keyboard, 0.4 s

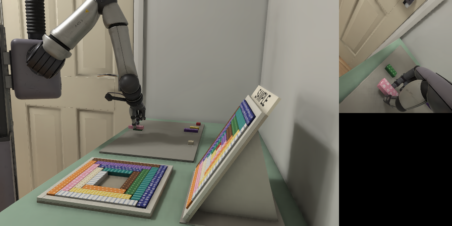R -126 256 1034, 1 100 0, 23 0 97, 7, tips 12 25 104, 13 53 105, 6 36 60, -8 34 53. Base. Camera 302, 1 19 98, 100 -3 0

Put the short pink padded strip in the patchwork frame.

> r1 s96 l1 x7 middle 0 0 -3 ring 0 0 -3
